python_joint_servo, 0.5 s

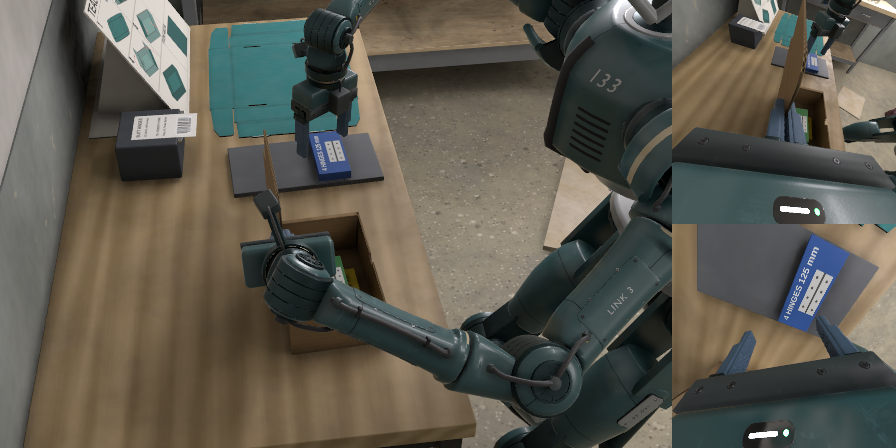R joints 103 52 -110 105 -88 79 -76, 464 -253 92, 6 -3 -100, -79 -61 -3, 85. L joints 54 29 -26 75 102 -86 122, 560 121 194, 4 -90 -43, -100 -5 1, 3. Torso joints 339. Base. Camera 586 1024 970, -8 -76 -64, -99 12 -2
right.servo_j([1.800, 0.912, -1.912, 1.835, -1.544, 1.371, -1.319])
right.gripper.move(0.085)
left.servo_j([0.935, 0.507, -0.459, 1.306, 1.788, -1.501, 2.126])
left.gripper.move(0.003)
torso.move(0.339)
base.move(0.000, 0.000, 0.000)

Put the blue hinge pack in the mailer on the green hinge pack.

right.servo_j([1.790, 1.058, -1.920, 1.822, -1.509, 1.405, -0.909])
right.gripper.move(0.076)
left.servo_j([0.937, 0.507, -0.460, 1.305, 1.788, -1.503, 2.127])
left.gripper.move(0.000)
